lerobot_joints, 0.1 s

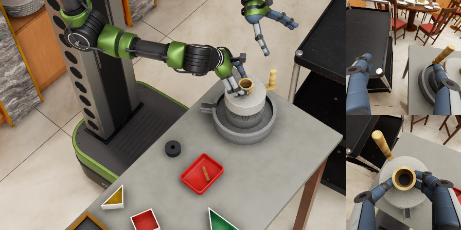R joints -17 1 93 46 -72 62, 540 11 185, 53 24 -82, 43 -90 2, 35, tips 0 -25 144, 12 28 147, -12 26 146. L joints 17 -14 100 67 -66 29, 541 217 209, 85 -7 -52, -6 -100 3, 126, tips 0 75 145, 12 -74 147, -12 -74 147. Torso joints 816. Base. Camera 1087 -926 1624, -38 42 -83, 80 60 -6
{"right_j1.pos": -17.3, "right_j2.pos": 0.9, "right_j3.pos": 93.1, "right_j4.pos": 46.2, "right_j5.pos": -72.4, "right_j6.pos": 62.1, "right_grip.pos": 28, "right_thumb_x.pos": 0.0, "right_thumb_y.pos": -24.9, "right_thumb_z.pos": 144.2, "right_index_x.pos": 11.5, "right_index_y.pos": 28.1, "right_index_z.pos": 146.8, "right_middle_x.pos": -11.5, "right_middle_y.pos": 25.8, "right_middle_z.pos": 145.9, "left_j1.pos": 16.8, "left_j2.pos": -14.0, "left_j3.pos": 100.2, "left_j4.pos": 67.2, "left_j5.pos": -66.0, "left_j6.pos": 28.8, "left_grip.pos": 100, "left_thumb_x.pos": 0.0, "left_thumb_y.pos": 75.2, "left_thumb_z.pos": 145.4, "left_index_x.pos": 11.5, "left_index_y.pos": -74.1, "left_index_z.pos": 146.5, "left_middle_x.pos": -11.5, "left_middle_y.pos": -74.1, "left_middle_z.pos": 146.5, "t1.pos": 816.2, "forward.pos": 0.0, "left.pos": 0.0, "turn_left.pos": 0.0}

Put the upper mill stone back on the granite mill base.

{"right_j1.pos": -17.3, "right_j2.pos": 0.5, "right_j3.pos": 92.2, "right_j4.pos": 46.6, "right_j5.pos": -71.3, "right_j6.pos": 60.9, "right_grip.pos": 16, "right_thumb_x.pos": 0.0, "right_thumb_y.pos": 11.2, "right_thumb_z.pos": 126.2, "right_index_x.pos": 11.5, "right_index_y.pos": -6.8, "right_index_z.pos": 131.8, "right_middle_x.pos": -11.5, "right_middle_y.pos": -4.7, "right_middle_z.pos": 133.9, "left_j1.pos": 16.9, "left_j2.pos": -14.2, "left_j3.pos": 100.3, "left_j4.pos": 67.3, "left_j5.pos": -66.1, "left_j6.pos": 28.7, "left_grip.pos": 100, "left_thumb_x.pos": 0.0, "left_thumb_y.pos": 75.2, "left_thumb_z.pos": 145.4, "left_index_x.pos": 11.5, "left_index_y.pos": -74.1, "left_index_z.pos": 146.5, "left_middle_x.pos": -11.5, "left_middle_y.pos": -74.1, "left_middle_z.pos": 146.5, "t1.pos": 816.8, "forward.pos": -0.1, "left.pos": 0.0, "turn_left.pos": 0.0}
